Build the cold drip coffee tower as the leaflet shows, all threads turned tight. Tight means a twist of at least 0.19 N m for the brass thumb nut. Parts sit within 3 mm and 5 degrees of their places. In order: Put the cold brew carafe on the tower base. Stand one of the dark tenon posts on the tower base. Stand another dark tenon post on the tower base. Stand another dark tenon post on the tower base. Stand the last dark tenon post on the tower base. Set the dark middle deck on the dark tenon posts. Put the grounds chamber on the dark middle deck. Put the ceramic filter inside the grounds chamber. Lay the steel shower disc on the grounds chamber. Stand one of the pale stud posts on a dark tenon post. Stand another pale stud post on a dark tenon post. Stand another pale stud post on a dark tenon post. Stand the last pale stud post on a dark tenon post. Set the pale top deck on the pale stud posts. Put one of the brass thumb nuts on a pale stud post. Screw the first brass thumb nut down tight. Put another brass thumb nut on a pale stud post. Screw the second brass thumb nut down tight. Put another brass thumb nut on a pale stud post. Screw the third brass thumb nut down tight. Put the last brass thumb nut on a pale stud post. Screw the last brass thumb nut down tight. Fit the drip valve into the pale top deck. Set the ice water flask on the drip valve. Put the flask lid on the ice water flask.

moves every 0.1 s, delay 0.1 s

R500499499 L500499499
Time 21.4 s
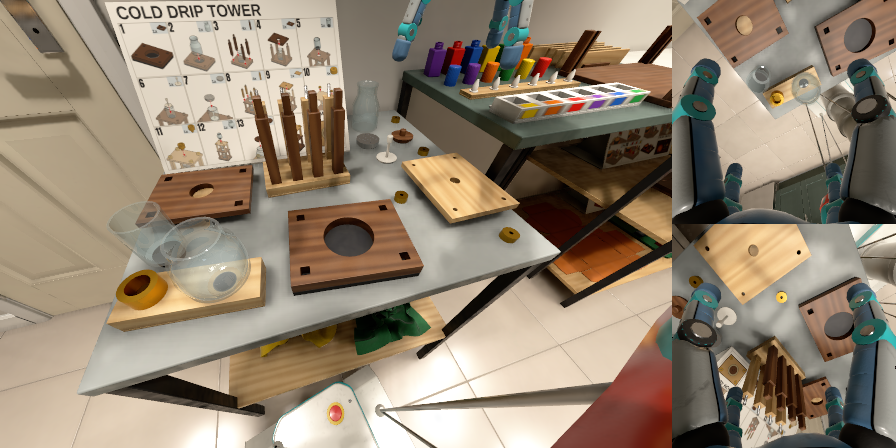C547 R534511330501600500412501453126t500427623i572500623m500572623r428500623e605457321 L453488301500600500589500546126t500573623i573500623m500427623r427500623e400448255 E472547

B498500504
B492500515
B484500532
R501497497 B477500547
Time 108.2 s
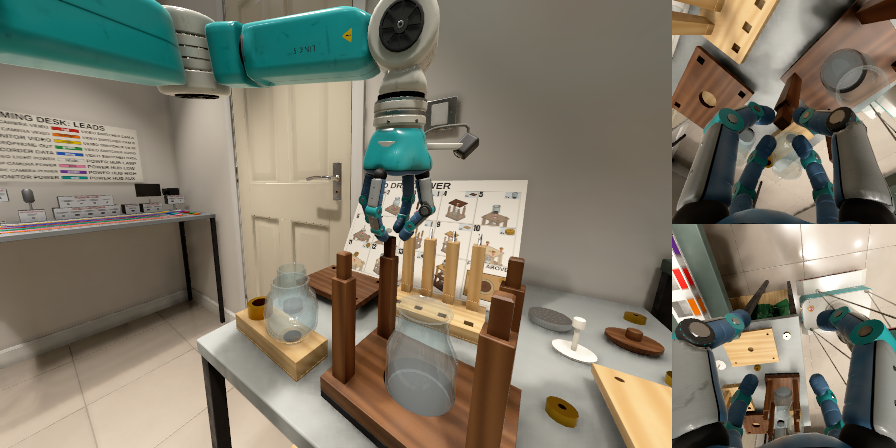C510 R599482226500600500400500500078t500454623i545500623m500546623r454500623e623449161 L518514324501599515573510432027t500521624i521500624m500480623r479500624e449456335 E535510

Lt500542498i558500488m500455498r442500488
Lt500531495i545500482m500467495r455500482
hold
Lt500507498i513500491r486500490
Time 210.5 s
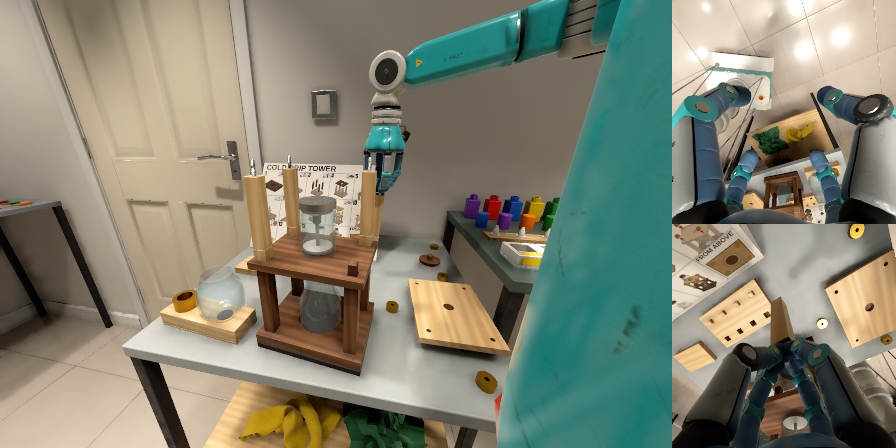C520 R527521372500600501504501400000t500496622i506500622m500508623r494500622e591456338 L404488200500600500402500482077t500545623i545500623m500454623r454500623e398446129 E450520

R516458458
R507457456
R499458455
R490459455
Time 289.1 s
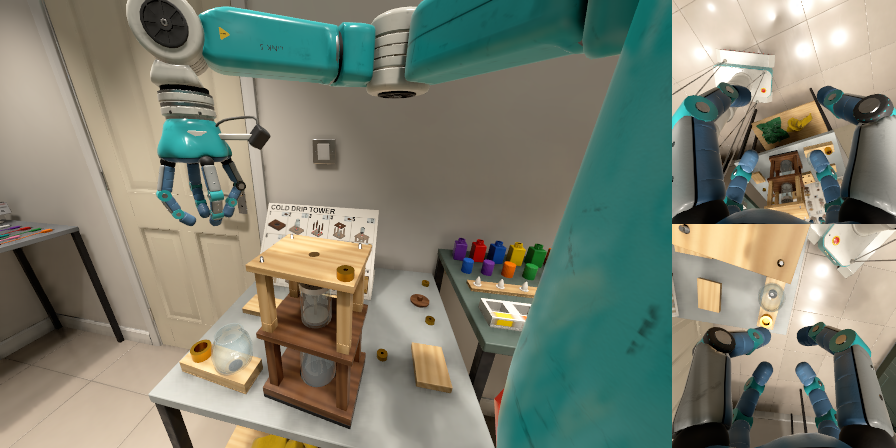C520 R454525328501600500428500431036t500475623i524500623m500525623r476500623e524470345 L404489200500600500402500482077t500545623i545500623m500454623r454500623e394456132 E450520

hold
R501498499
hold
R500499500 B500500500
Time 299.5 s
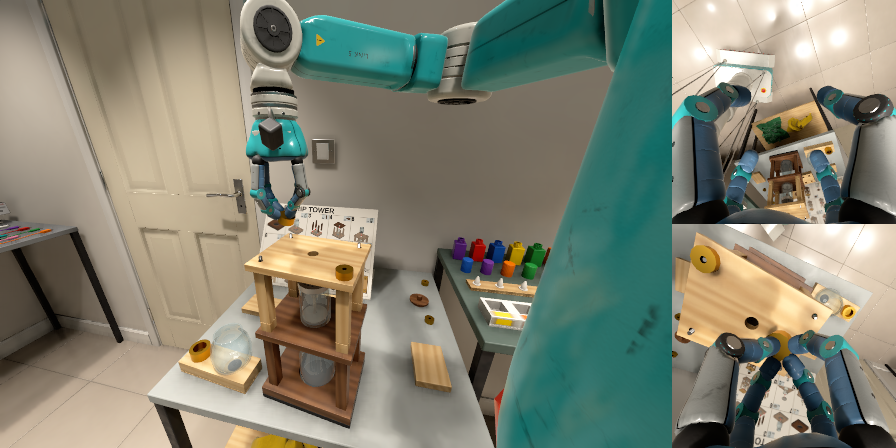C520 R479524331500600500414500551008t500486621i514500622m500508619r487500622e550472350 L404488200500600500402500482077t500545623i545500623m500454623r454500623e394455132 E450520

R485501495501468500500e484502499
R486506494500478500500e484502498
R486511494500488500500
R491514496
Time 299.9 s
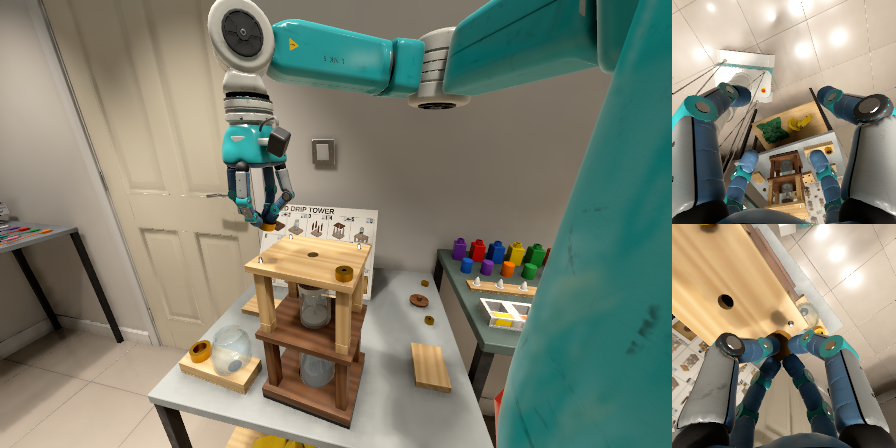C520 R472527329501600500401501513008t500486621i514500622m500508619r487500622e541473350 L404489200500600500402500482077t500545623i545500623m500454623r454500623e394456132 E450520

R498513499
R501508500
hold
hold
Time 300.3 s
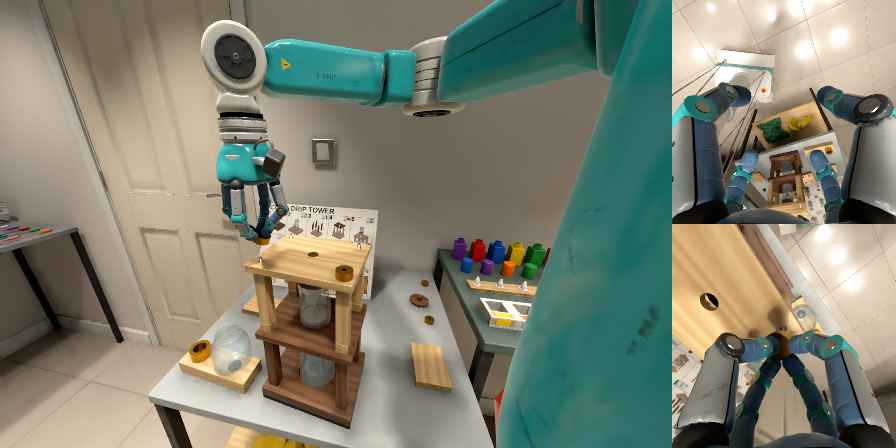C520 R470531328500600500401500511008t500486621i514500622m500508619r487500622e539476349 L404488200500600500402500482077t500545623i545500623m500454623r454500623e394456132 E450520

hold
R501498499500499500500
hold
hold
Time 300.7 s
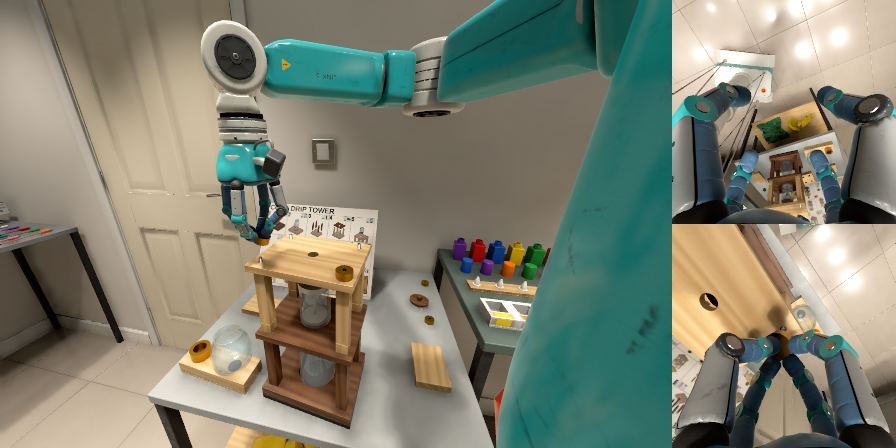C520 R470531328500600500401500510008t500486621i514500622m500508619r487500622e539476349 L404488200500600500402500482077t500545623i545500623m500454623r454500623e394456132 E450520

hold
R504499503
R507501507
R511502511
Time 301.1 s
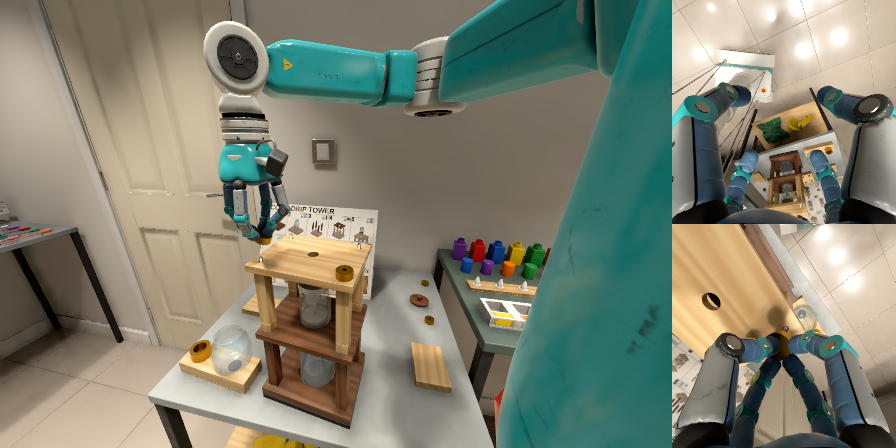C520 R471532329501600500401501510008t500486621i514500622m500508619r487500622e540476349 L404489200500600500402500482077t500545623i545500623m500454623r454500623e394456132 E450520

R514502513
R515503515
R514505514
R512508512
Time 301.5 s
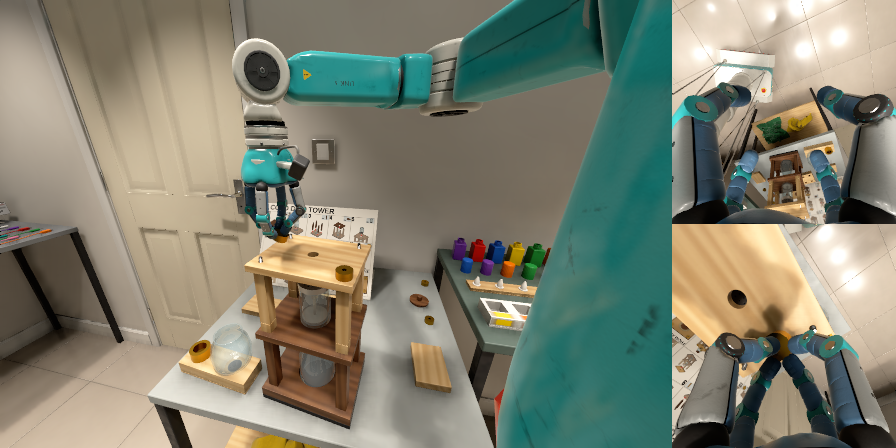C520 R477533335500600500401500510008t500486621i514500622m500508619r487500622e546476350 L404488200500600500402500482077t500545623i545500623m500454623r454500623e394456132 E450520

R509512508500500501500
R505512504
R502509501
R500504500
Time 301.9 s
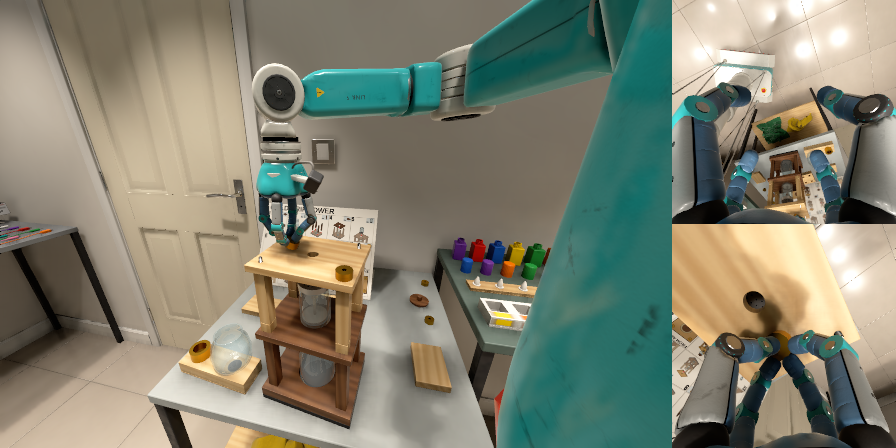C520 R480539338500600500401500510008t500486621i514500622m500508619r487500622e551478350 L404488200500600500402500482077t500545623i545500623m500454623r454500623e394456132 E450520

R500501499
hold
hold
Rm500468468r537500465
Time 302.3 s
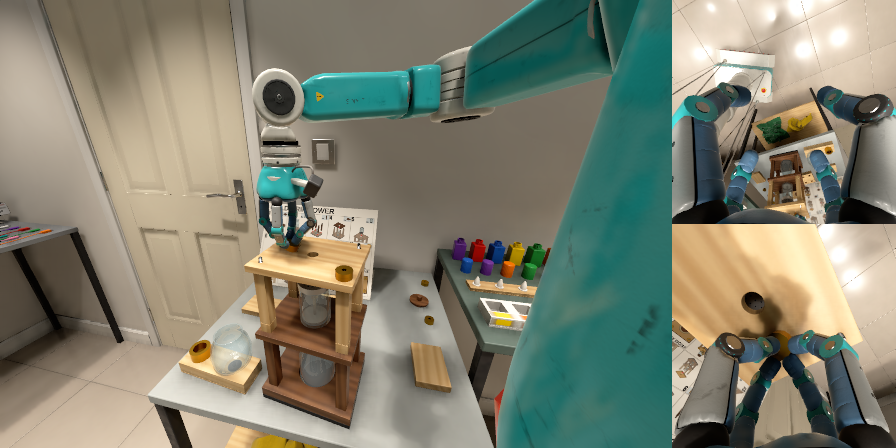C520 R479539338500600500401500510008t500486621i514500622m500508619r487500622e550478350 L404489200500600500402500482077t500545623i545500623m500454623r454500623e394456132 E450520

Rt500518487i471500477m500477480r529500477
Rt500501498i493500494m500499497r507500494
Rt500488502i511500501m500518503r488500501
Rt500486503i515500502m500522504r485500502
Rt500484503i517500503m500522505r482500503
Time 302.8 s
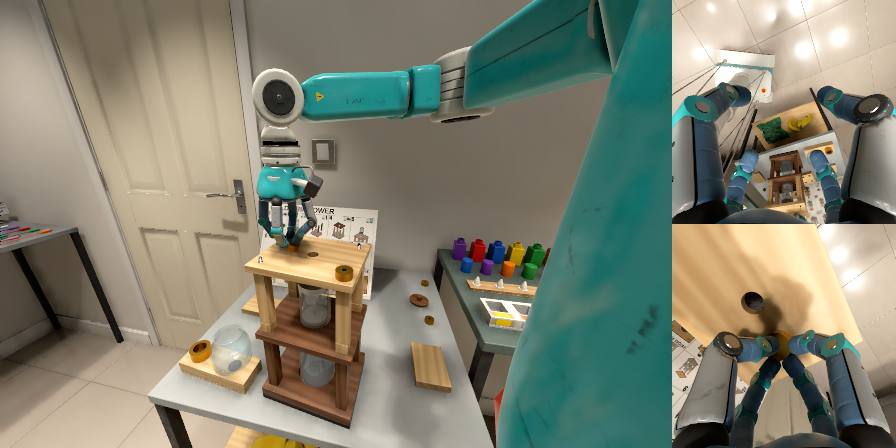C520 R479539338500600500401500510011t500484620i515500620m500509618r486500620e550478350 L404489200500600500402500482077t500545623i545500623m500454623r454500623e394456132 E450520

Rt500485504i509500502m500511503r491500502
Rt500496501i503500501m500503501
Rt500502500i499500500r501500500
hold
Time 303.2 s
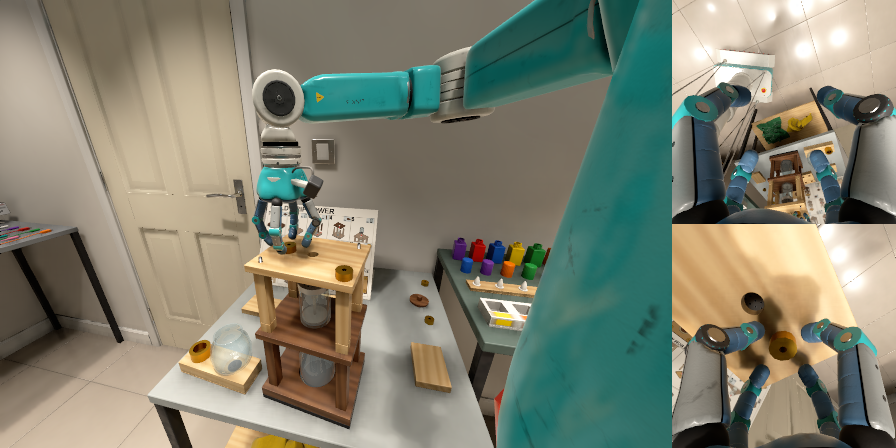C520 R479540338500600500401500510047t500468624i529500623m500529623r471500623e550479350 L404488200500600500402500482077t500545623i545500623m500454623r454500623e394456132 E450520

R501497500
hold
hold
R500498499
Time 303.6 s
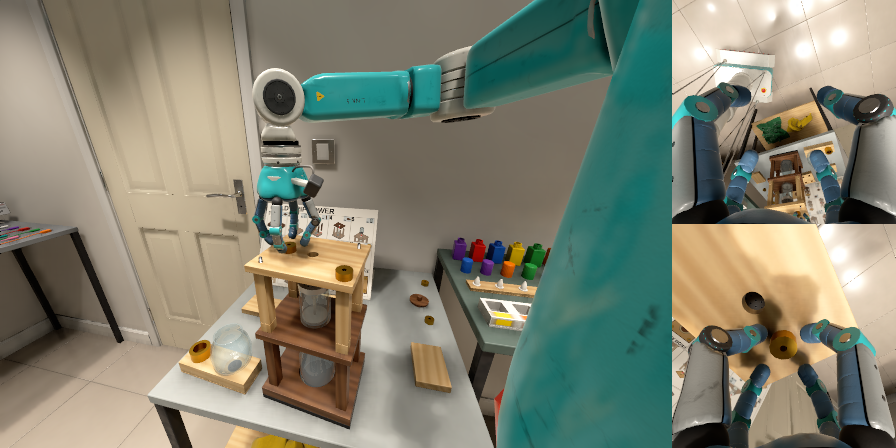C520 R479539338500600500401500510043t500472623i528500623m500528623r472500623e551478350 L404488200500600500402500482077t500545623i545500623m500454623r454500623e394456132 E450520

hold
hold
R502501499
R503503498
R503504499
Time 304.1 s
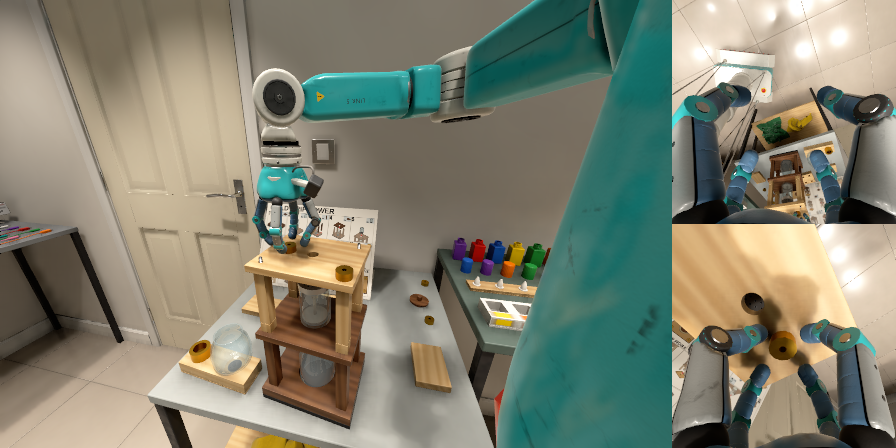C520 R480540338500600500401500510043t500472623i528500623m500528623r472500623e551478350 L404489200500600500402500482077t500545623i545500623m500454623r454500623e394456132 E450520

R502503499
R501501500
hold
hold
R500499499
